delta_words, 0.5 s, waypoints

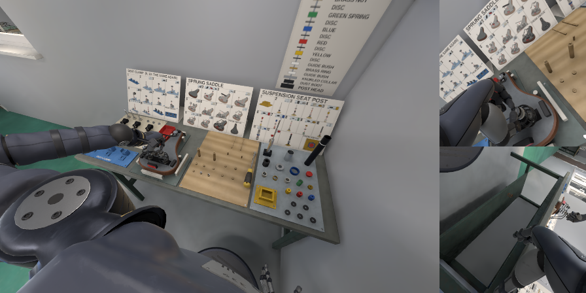R 233 746 -11, 52 30 80, -86 22 47, 96, tips 15 -12 123, 21 106 124, 4 106 125, -13 107 122, -28 104 102. L -276 525 435, 0 100 0, -30 0 -96, 0, tips 18 -34 106, 19 -55 107, 7 -44 73, -10 -40 65, -21 -39 58. Head 32 49. Camera 1449, 0 75 66, 100 0 0

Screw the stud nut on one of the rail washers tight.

R right 0t500500500r500500500 L right 0 cw 21 open 1t500492496i501506497m500500494r500500494l501500495
